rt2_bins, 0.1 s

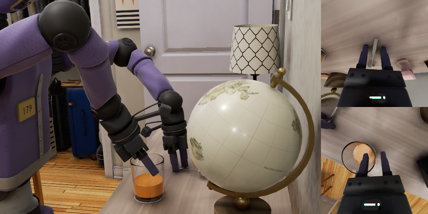R 317 37 858, 43 25 -87, 50 -87 0, 28. L 347 231 777, 13 -6 -99, 46 89 0, 29. Camera 536 -754 1221, -23 94 -26, 97 22 -5

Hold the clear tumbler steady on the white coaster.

0 128 128 127 128 128 128 149 128 128 127 128 128 127 146
